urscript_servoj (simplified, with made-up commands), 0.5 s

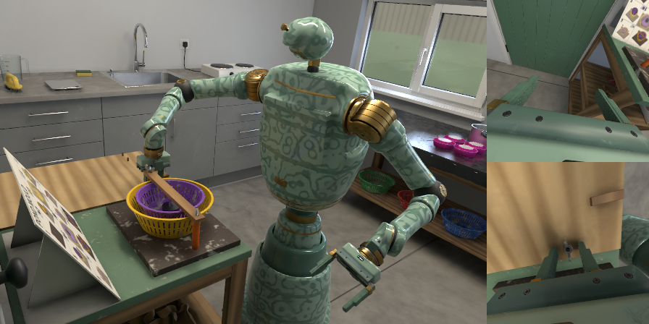R joints 75 61 -89 100 -130 87 109, 457 -346 26, 0 -1 -100, -100 7 0, 40. L joints -36 28 23 123 -126 32 -30, 365 388 34, 86 -18 -48, -13 -98 13, 110. Torso joints 315. Base. Camera 1056 753 677, -63 -67 -40, -75 66 9
right: servoj([1.3050, 1.0702, -1.5504, 1.7446, -2.2765, 1.5266, 1.9026])
right: rq_move(163)
left: servoj([-0.6244, 0.4839, 0.4049, 2.1460, -2.1948, 0.5654, -0.5319])
left: rq_move(0)
set_torso([0.315])
set_base([0.000, 0.000, 0.0000])

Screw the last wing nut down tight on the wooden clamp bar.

right: servoj([1.2923, 1.0637, -1.5501, 1.7339, -2.2796, 1.5111, 1.9075])
right: rq_move(237)
